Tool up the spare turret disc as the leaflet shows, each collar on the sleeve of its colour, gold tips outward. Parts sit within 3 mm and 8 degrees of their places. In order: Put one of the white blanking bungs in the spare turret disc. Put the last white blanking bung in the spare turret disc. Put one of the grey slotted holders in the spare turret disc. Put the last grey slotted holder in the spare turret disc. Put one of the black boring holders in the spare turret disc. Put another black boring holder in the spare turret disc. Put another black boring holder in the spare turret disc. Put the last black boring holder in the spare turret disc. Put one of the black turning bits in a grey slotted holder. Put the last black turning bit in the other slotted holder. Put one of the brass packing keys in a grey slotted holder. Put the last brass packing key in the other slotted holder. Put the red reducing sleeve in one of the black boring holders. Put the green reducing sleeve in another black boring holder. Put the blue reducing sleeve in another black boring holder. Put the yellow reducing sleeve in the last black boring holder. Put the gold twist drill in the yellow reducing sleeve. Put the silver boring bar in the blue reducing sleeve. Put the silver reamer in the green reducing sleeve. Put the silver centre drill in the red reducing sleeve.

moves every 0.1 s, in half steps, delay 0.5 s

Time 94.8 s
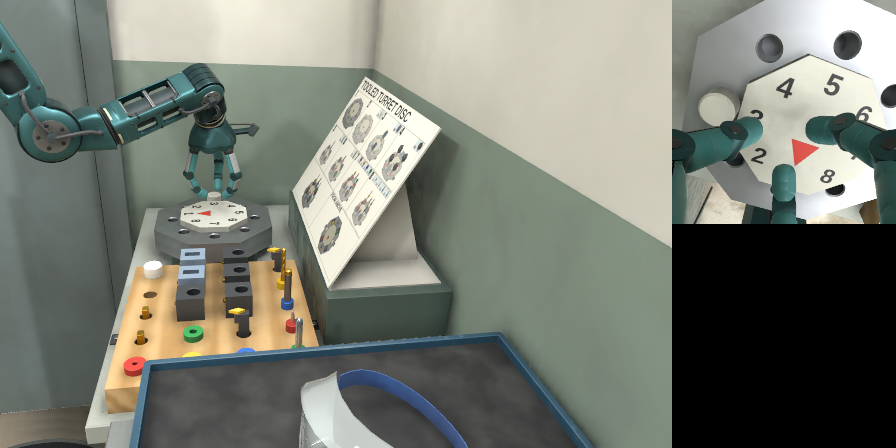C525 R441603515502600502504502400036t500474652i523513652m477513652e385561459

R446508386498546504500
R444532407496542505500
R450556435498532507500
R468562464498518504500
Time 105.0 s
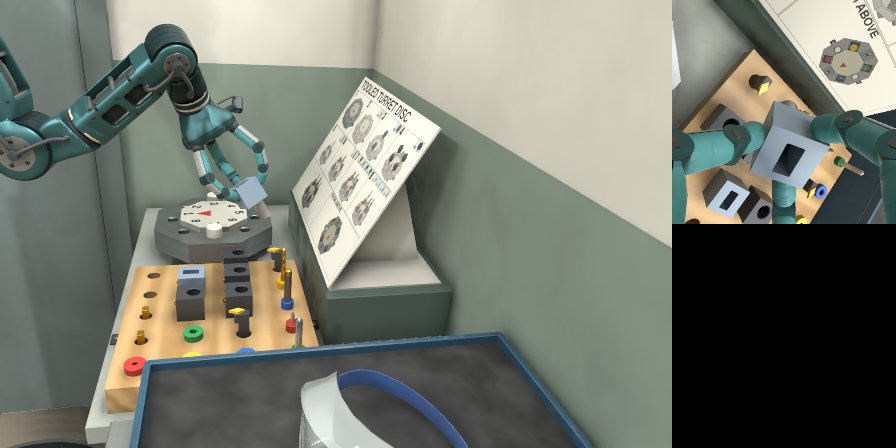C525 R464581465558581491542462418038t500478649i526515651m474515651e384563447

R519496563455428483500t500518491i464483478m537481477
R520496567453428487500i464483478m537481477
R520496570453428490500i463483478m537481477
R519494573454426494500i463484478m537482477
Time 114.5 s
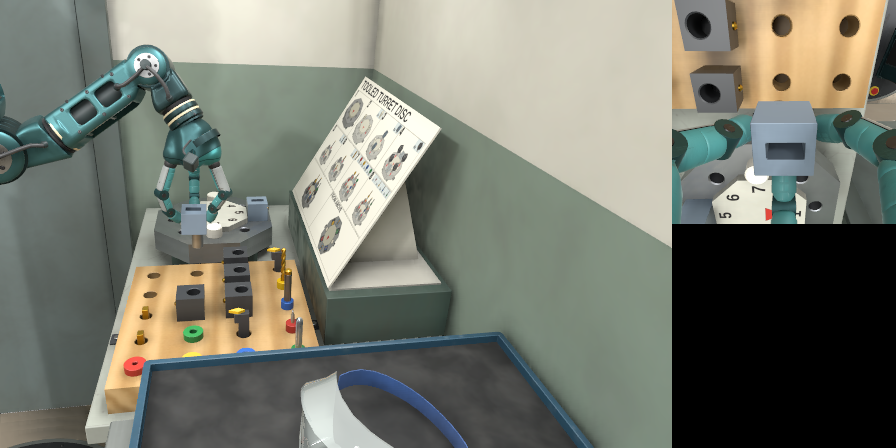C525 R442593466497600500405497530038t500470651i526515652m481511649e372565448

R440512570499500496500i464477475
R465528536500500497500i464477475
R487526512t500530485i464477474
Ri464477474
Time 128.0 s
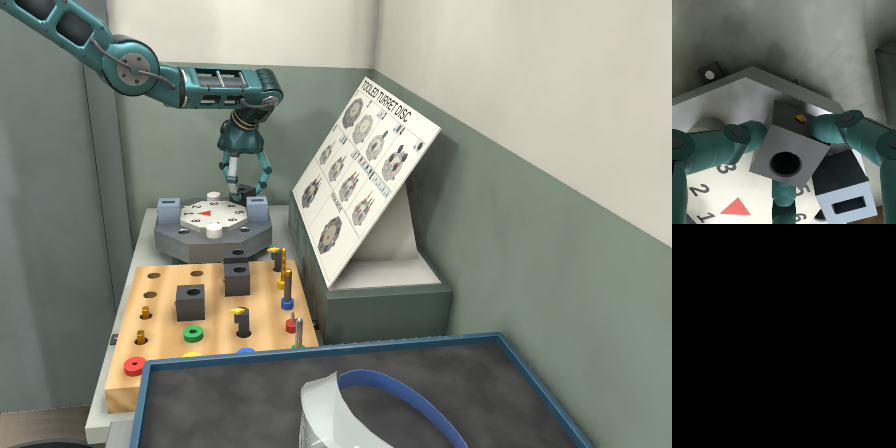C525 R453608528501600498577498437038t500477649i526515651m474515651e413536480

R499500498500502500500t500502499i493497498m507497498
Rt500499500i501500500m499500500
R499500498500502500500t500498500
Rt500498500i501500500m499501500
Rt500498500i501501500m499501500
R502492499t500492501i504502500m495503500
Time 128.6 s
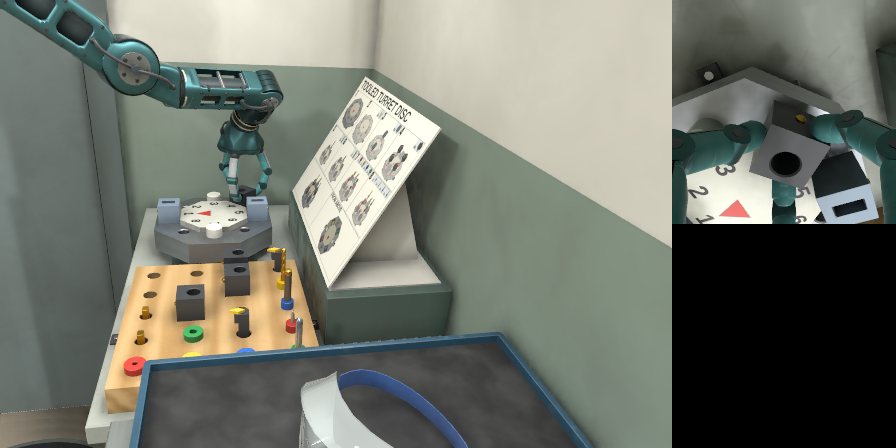C525 R453608528501600498577498437038t500477649i526515651m474515651e413536480

R503468498500498497500t500490502i505503500
R514446492503492490500t500491502i505503500
R541438477506476471500t500494502i502501501m499501501
R566444461508460454500i499500501
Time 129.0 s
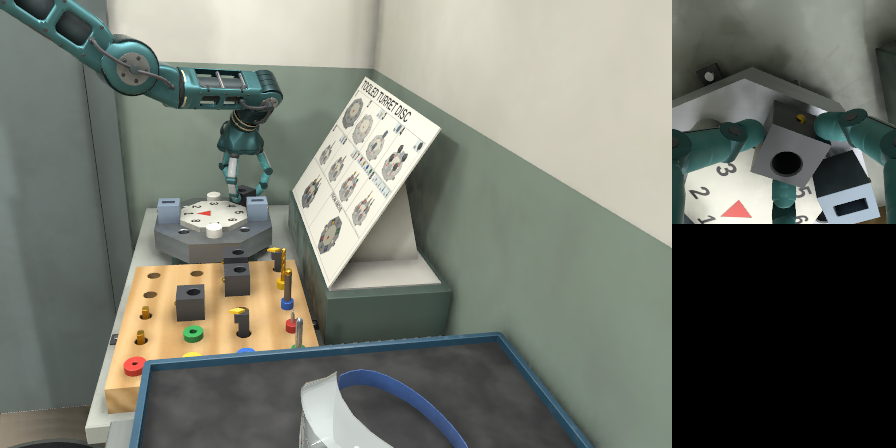C525 R453608528501600499577498436044t500475650i529517652m472516652e413536480

R572468449507448445500
R567492443503440443500t500499500
R555502440497434445500
R542502436490432450500
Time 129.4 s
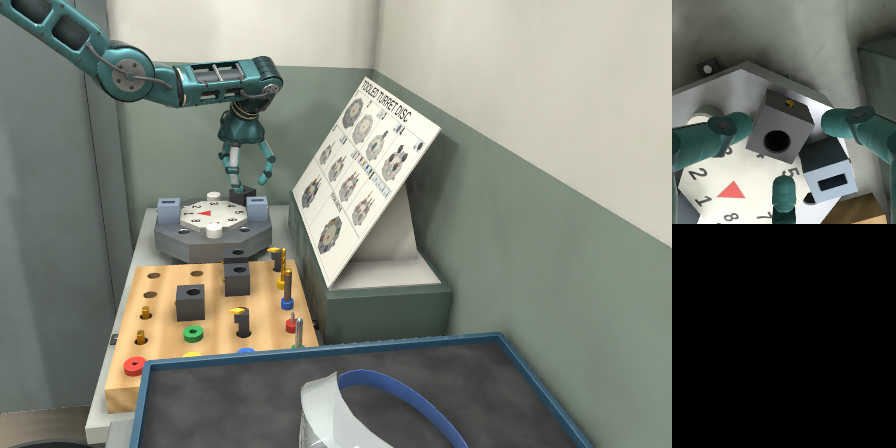C525 R455600526507600500579495440058t500465652i534520652m467519652e411538479

R527502433482428456500
R519500431474426462500
R510500430469426468500
R505500429465426473500
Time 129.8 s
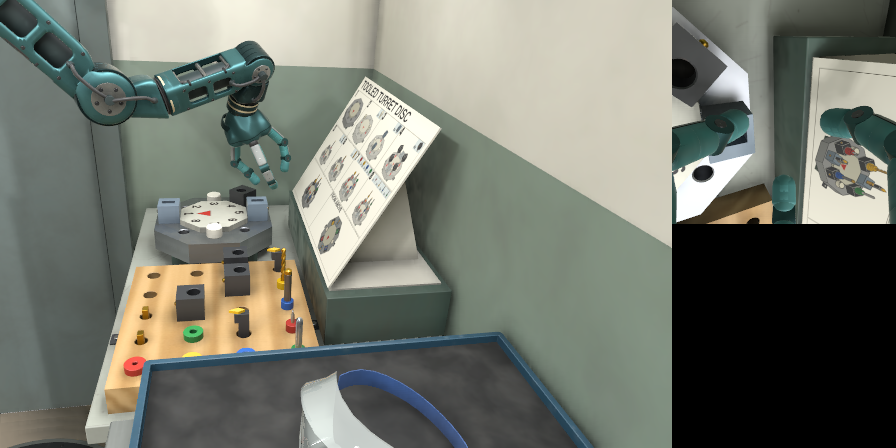C525 R471594515543589515588461474058t500463653i533519653m467519653e406547471

R500500426460424483500
R496500421456426491500
R493500413452428498500
R490500406449432505500
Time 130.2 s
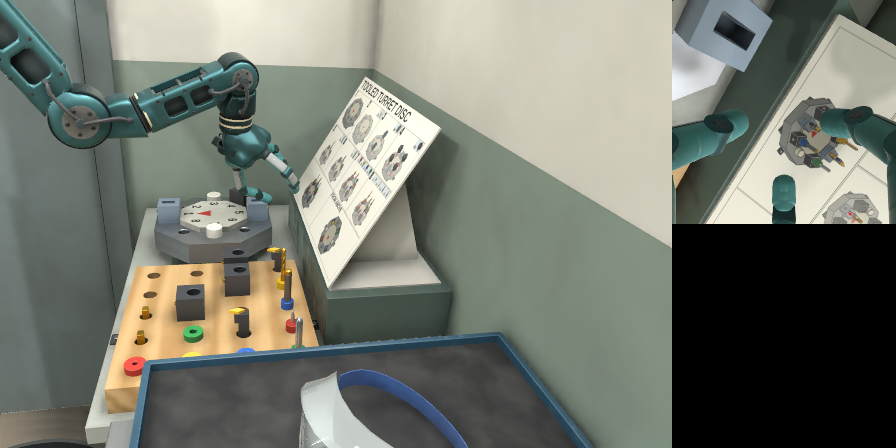C525 R477594500557576531572436527059t500463652i533519653m467519653e399554462

R483500396447436516500
R476504391446440525500
R469520394450448530500
R465540406458460531500
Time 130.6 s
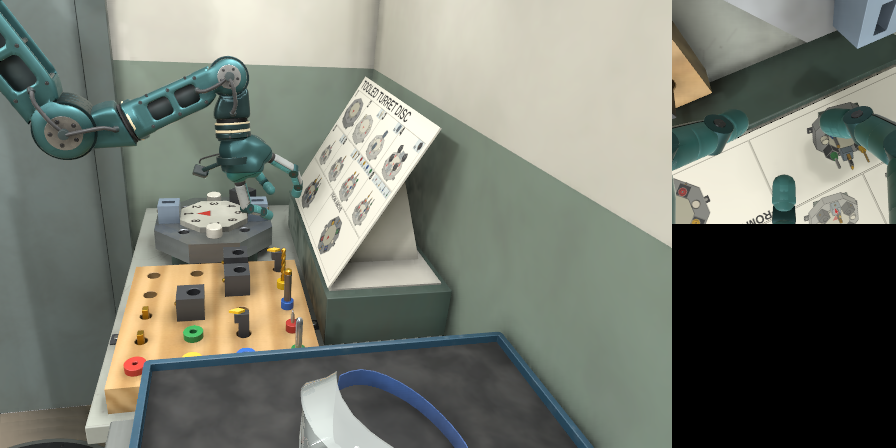C525 R476594486547580537540443572059t500463652i533519653m467519653e396557456

R470564430471472524500
R478574457482484516500
R489564481490494507500
R498544497
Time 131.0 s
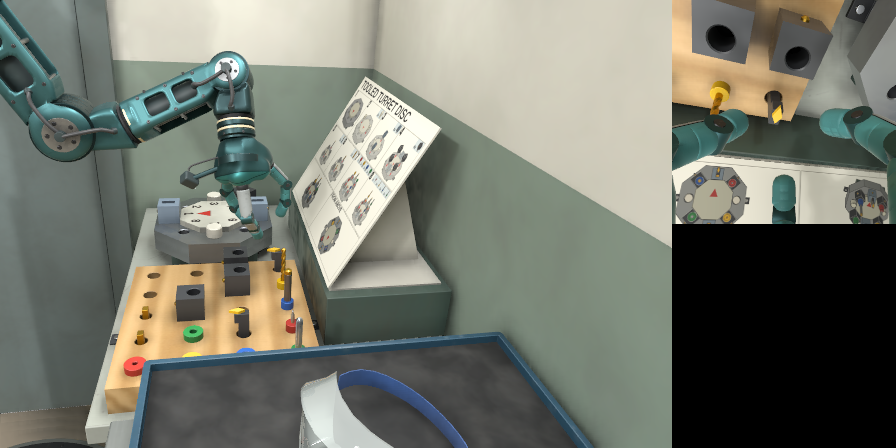C525 R471595463522595521501478598059t500462652i533519653m467519653e398556453

R500520503
hold
R500500500
hold
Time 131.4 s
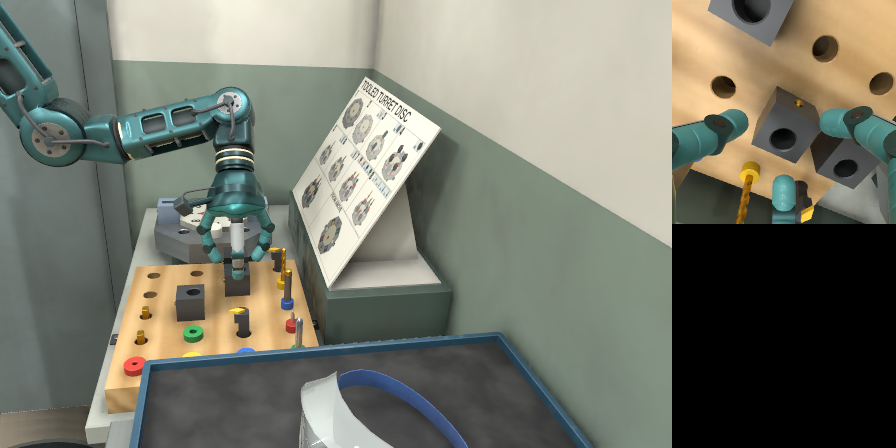C525 R463609446499600501480499598059t500462652i533519653m467519653e396558450

Rt500504500i496498500m504498500
Rt500509500i491495500m509495500
Rt500512500i489494500m511494500
Rt500504499i494496498m506496498
Rt500511495i483490491m518490491
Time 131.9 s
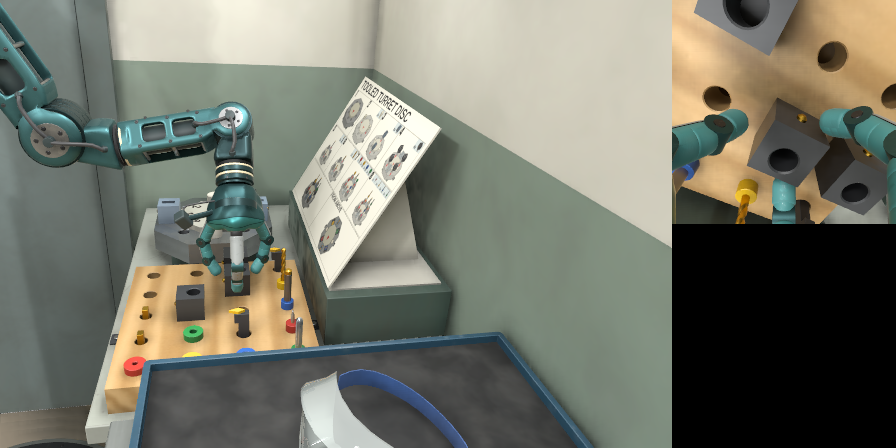C525 R463613446500600500480500598059t500462652i533519653m467519653e395558450

Rt500519489i470483481m531482481
Rt500525486i463479475m537478475
Rt500521489
hold
Rm537479476
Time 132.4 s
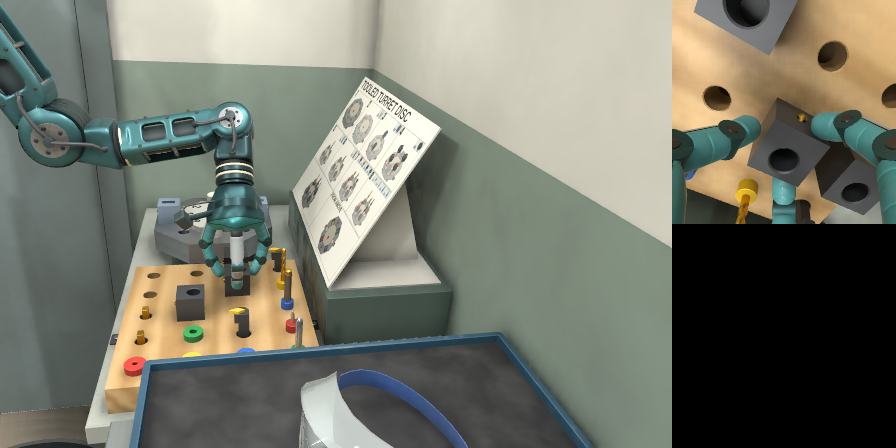C525 R463613446500600500480500598044t500473652i527516654m472516654e395558450

R500490500t500519490
R500472500i464480476
R500454500
R500440500
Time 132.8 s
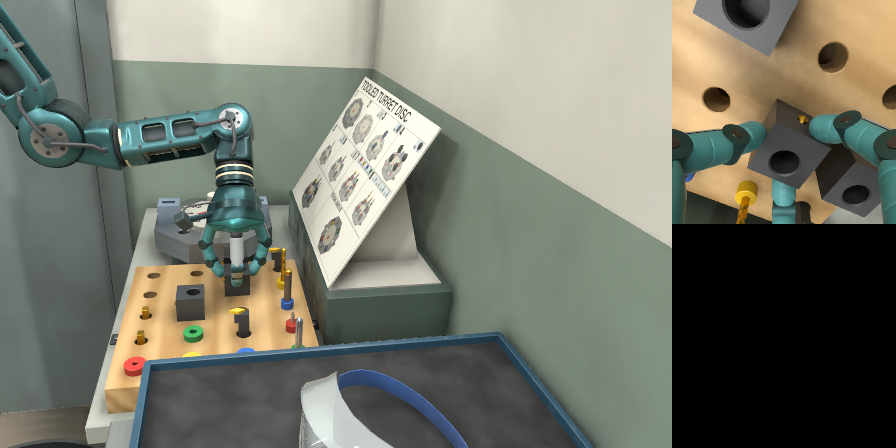C525 R463613446500600500480500598038t500477649i525515652m474515652e395558450

R498434504500498500500
R495426514500494500500
R487426532502488499500
R470440564503474500500
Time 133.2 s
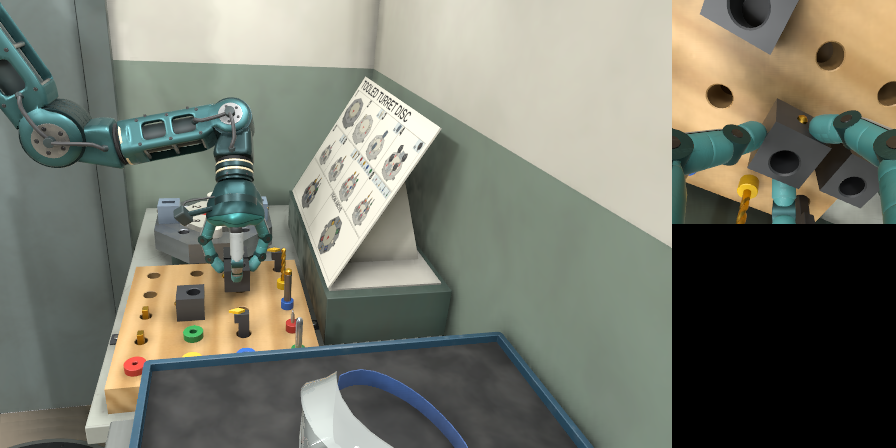C525 R463610446500600500480500598038t500477649i525515652m474515652e395558450

R452460590503462500500i464480476m537480476
R438478601503454500500t500519491i464481476m537480476
R428490598501452502500i464481476m538480476
R421498591501450502500i463481476m538480476
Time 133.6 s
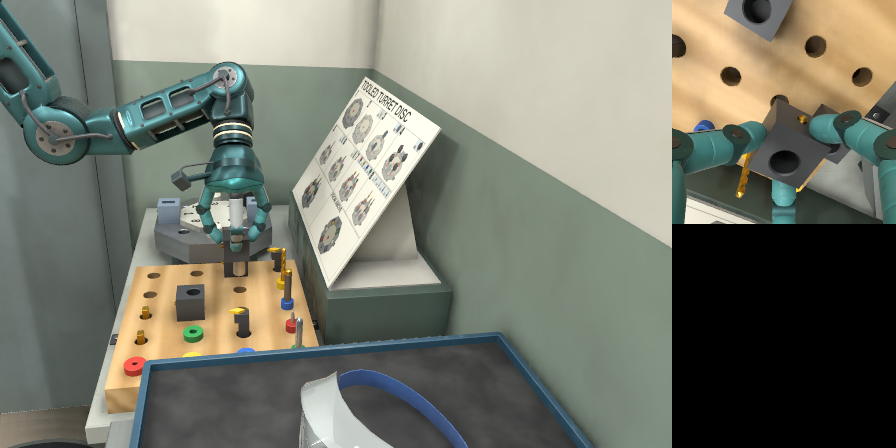C525 R463597447500600500478500598038t500477649i525515652m474515652e397557451

R415502583501450502500i463481476m538480476
R409512572501450502500i463481475m538480475
R418526558500456503500i463481475m538480475
R449540532500472503500i463481475m538481475
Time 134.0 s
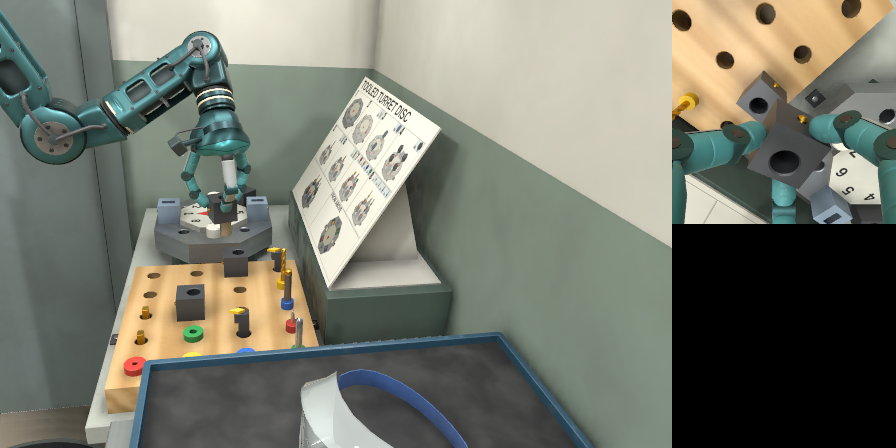C525 R452588468500600502450498587038t500478649i525515651m474515652e391559456

R480542513501488502500i463481475m538481475
R496524501i463481475m538481475
R499506498i463482475m538481475
Ri463482475m538481475
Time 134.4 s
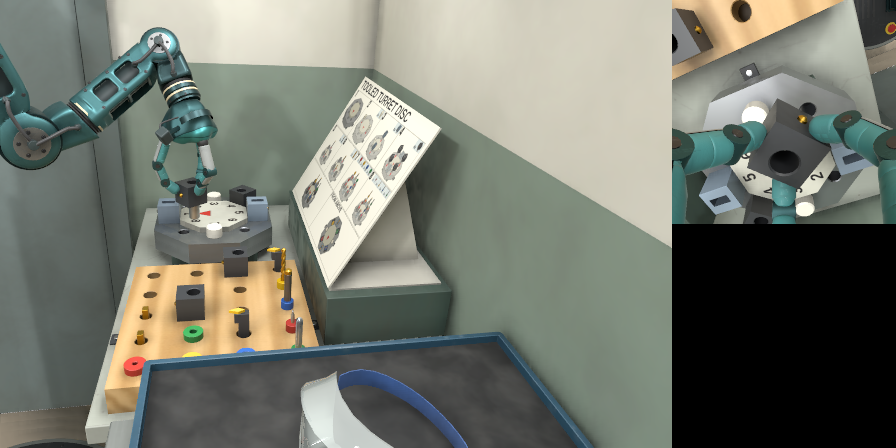C525 R434590485499600501422498562038t500478649i525515651m474515652e378563458

Ri463482475m538481475
R500498500i463482476m538481475
R500502500i463482476m538481475
R500506500500500497500i463482476m538481475
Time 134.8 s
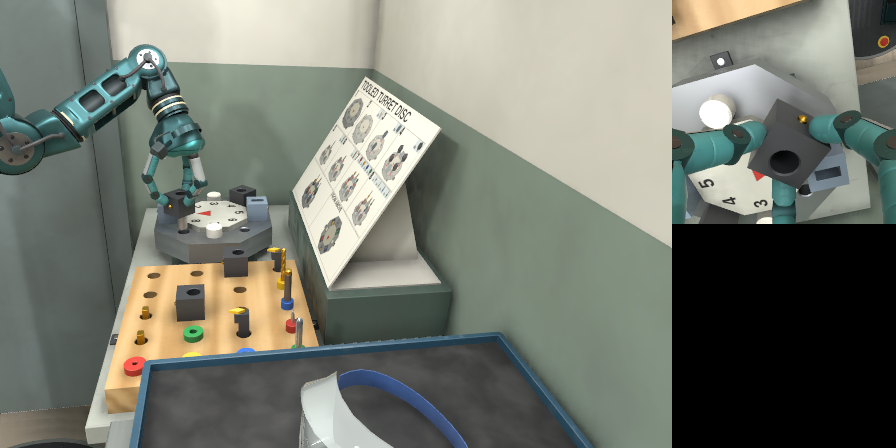C525 R429597488498600501417498555038t500477649i525515651m474515652e372565456

R500508500i463482476m538481475
R499506498i463482476m539481475
R497506500i463482476m539482475
R497508500i463482476m539482475
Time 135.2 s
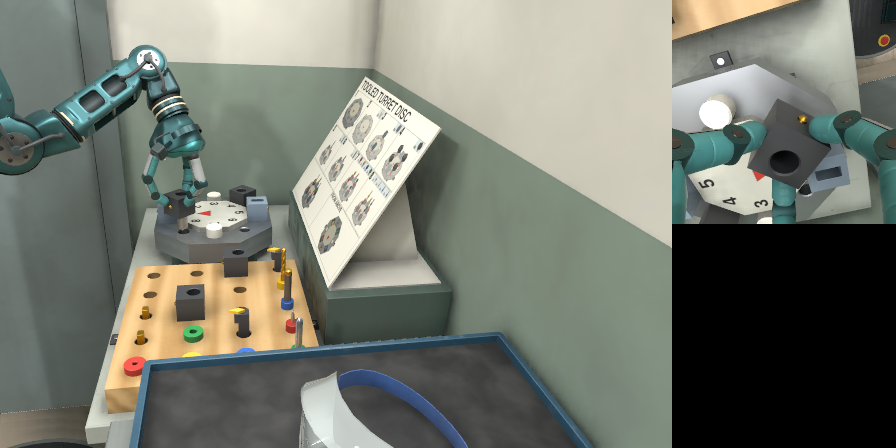C525 R429598488498600501417498555038t500477649i525515651m474515652e372565455

R500508500t500518491i463482476m539482475
R500508500i462483476m539482475
R499506498i462483476m539482475
R499506498i462483476m539482475
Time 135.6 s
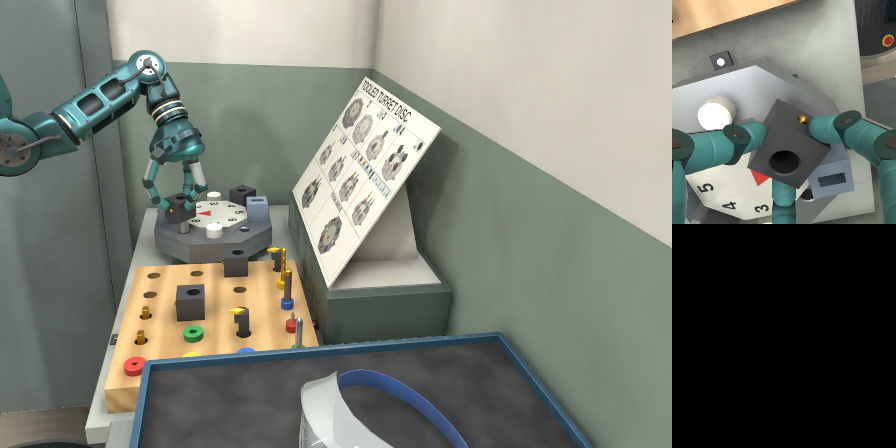C525 R430600488499600501417499555038t500477649i525515651m474515652e371565455

R499506498i462483476m539482475
R500508500i462483476m539482475
R500508500i462483476m539482475
R500506500i462483475m539482474
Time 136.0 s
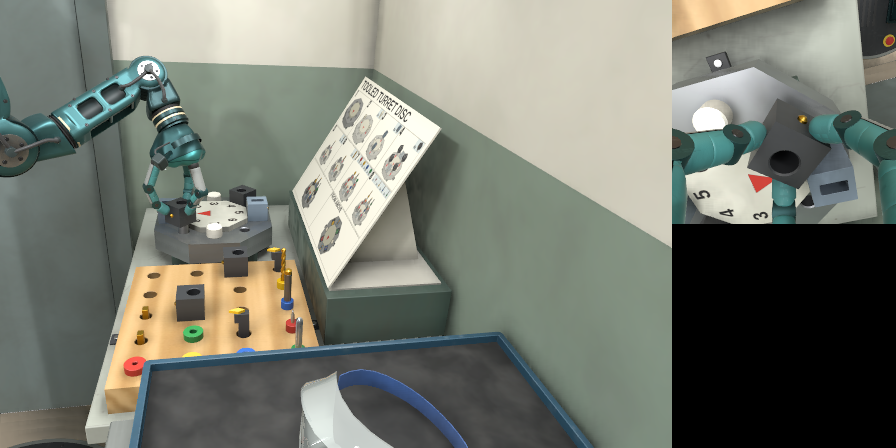C525 R429602488499600501417499555038t500477649i525515651m474515652e370565454

R499506498i462483475m539482474
R499506498i462483475m539482474
R500508500i462483475m539482474
R500506500i462483475m539482474
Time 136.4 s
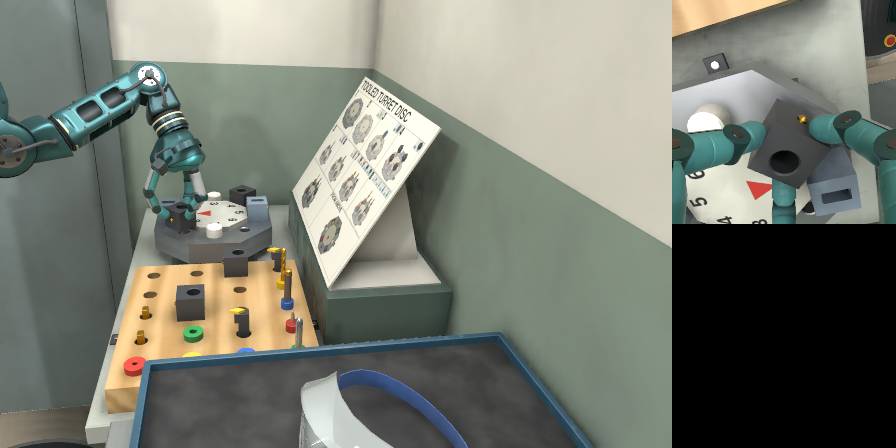C525 R429605488499600501417499555038t500477649i525515651m474515652e370565454

Ri462483475m539482474
Ri462483475m539482474
Ri462483475m539482474
Ri462483475m540482474
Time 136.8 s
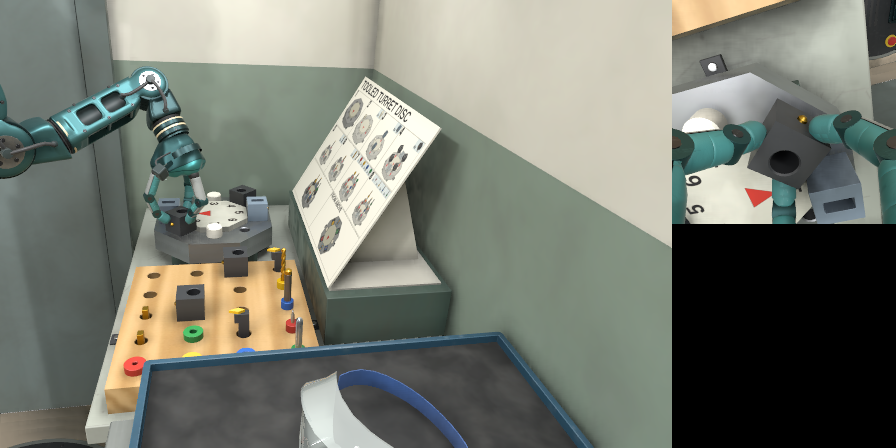C525 R429607488499600501417499555038t500477649i525515651m474515652e369565453

R499500498t500512495i473488486m528487486
Rt500503499i493497498m507497498
R500498500500498500500t500499500i501500500m499500500
Rt500499500
Rt500498500i501501500m499501500
Rt500498500i501501500m499501500
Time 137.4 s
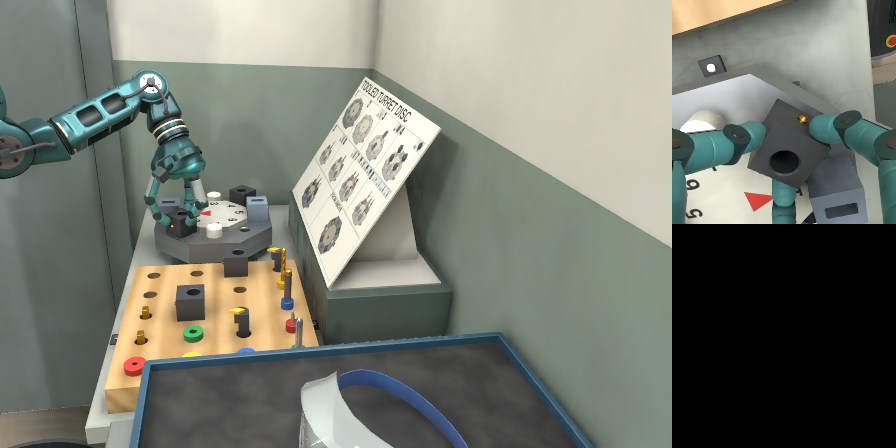C525 R430608488499600501417499555038t500477649i525515651m474515652e369565453

R497494500t500492501i504502500m496502500
R497476500t500491502i505503500m495503500
R508462494500498500500t500491502m496502500
R540464480501490502500t500494502i502501500m499501500
R570474463501482504500
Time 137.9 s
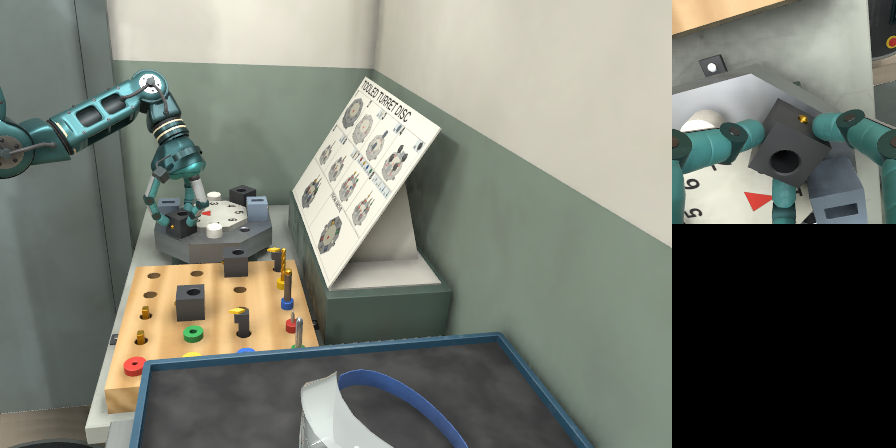C525 R430608488499600501416499555043t500476650i528516652m471517652e369565453

R585488447500478503500
R591498435500478500500t500499500
R588504425500480497500t500499500
R578514425498482494500
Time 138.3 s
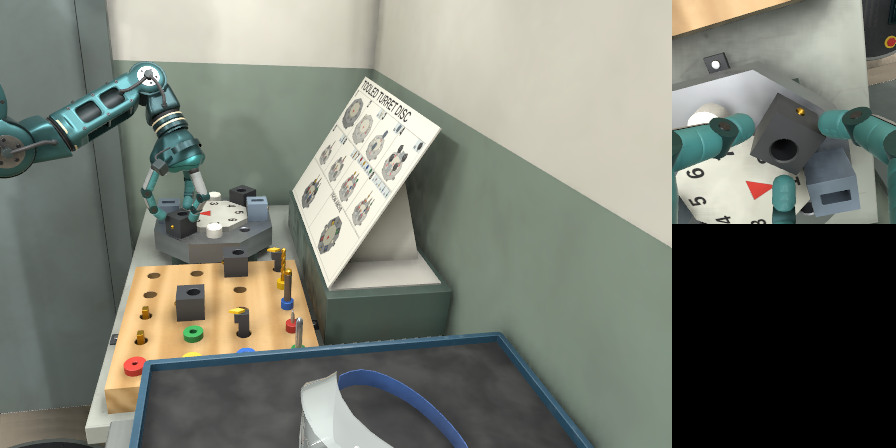C525 R430603488499600501416499554056t500466651i532519652m467519652e370565453

R556538441498488494500
R533556461499494496500
R513554483
R502540496
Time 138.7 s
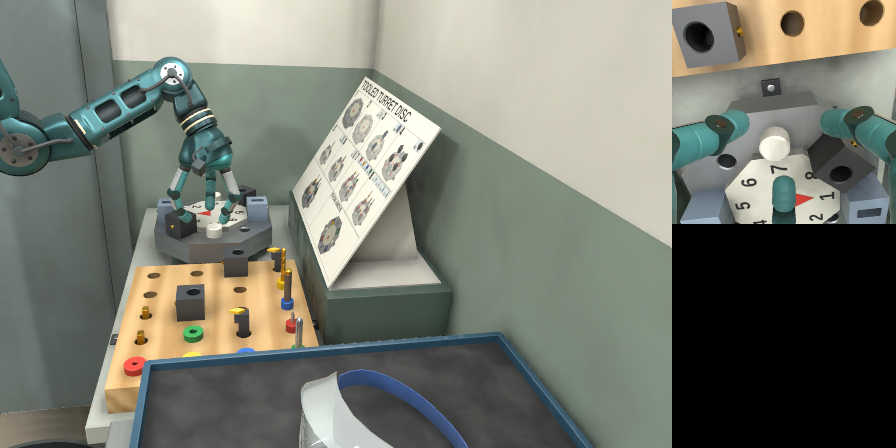C525 R447600477496600501409496541059t500463652i533519652m467519652e378564453

R498522501
hold
hold
hold
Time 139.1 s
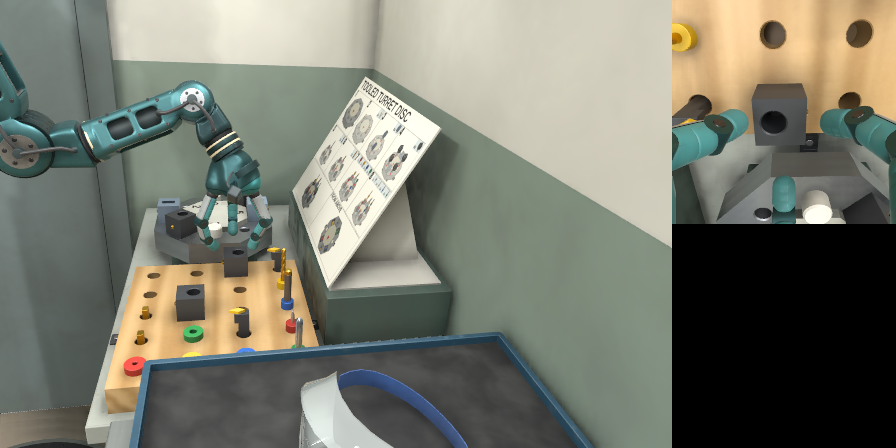C525 R460607463499600500405499532059t500463652i533519652m467519652e382563450

hold
hold
hold
hold
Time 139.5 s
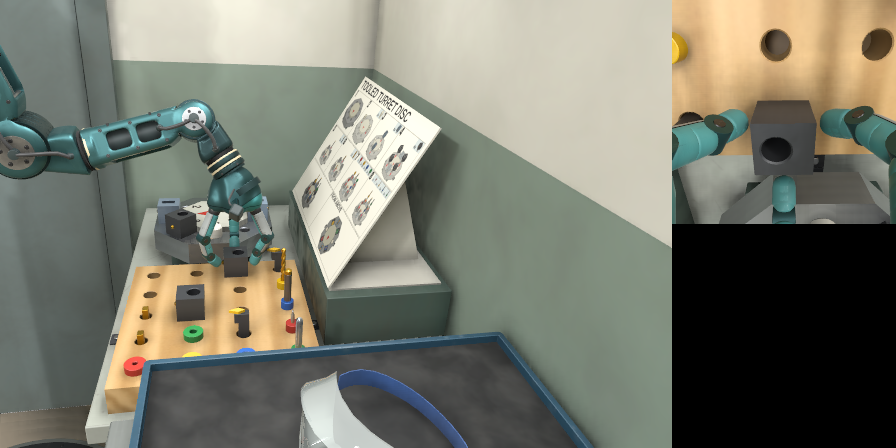C525 R460613463499600500405499532059t500463652i533519652m467519652e381563450

Rt500504500i497498500m503498500
Rt500509500i492496500m508495500
Rt500512500i490494500m510494500
Rt500507500i493496500m507496500
R500502500t500509496i489494495m510494495
R498502501500498500500t500521490i474485486m522487487
Rt500531483i464479475m532482477
Ri465480477m529484481
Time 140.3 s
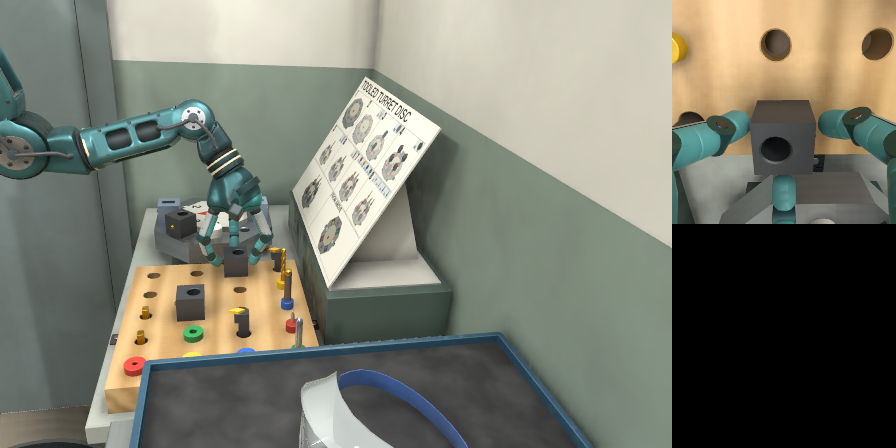C525 R460613463500600500405500532053t500466652i530517652m469518652e381563450

Rt500529485m527484482
hold
R500492500
R500470500
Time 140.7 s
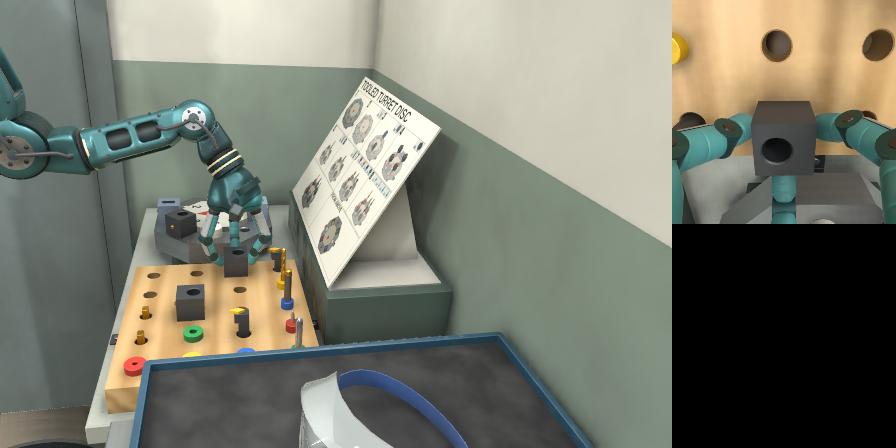C525 R460613463500600500405500531040t500469652i526515652m479512650e381563450

R503448500
R501436502
R499426508506506501500
R494416532522520503500
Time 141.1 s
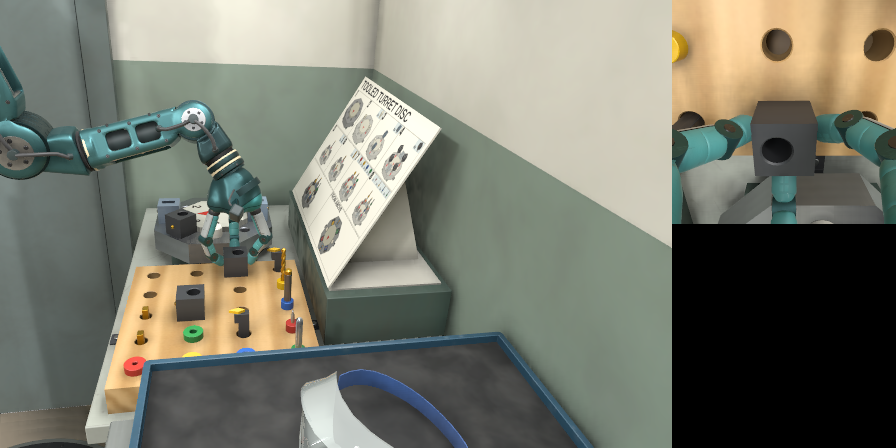C525 R460613463500600500405500531038t500470651i526515651m480511649e380563450

R489420556539536509500i466479477m526485483
R485446574549552516500
R483474582554562522500i466479477
R484492579553568525500i466479477
